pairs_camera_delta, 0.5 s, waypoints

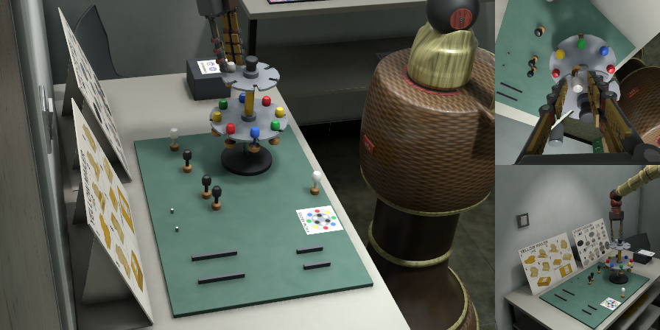R -43 -248 1765, 18 87 46, 59 -47 66, 34. Base. Camera 1146, 4 -80 -60

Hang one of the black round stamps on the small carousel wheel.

position x=-42 y=-15 z=+22 rotation rx=-0.1 ry=+1.9 rz=+1.3 | base forward=+0 left=+0 turn_left=+0.0
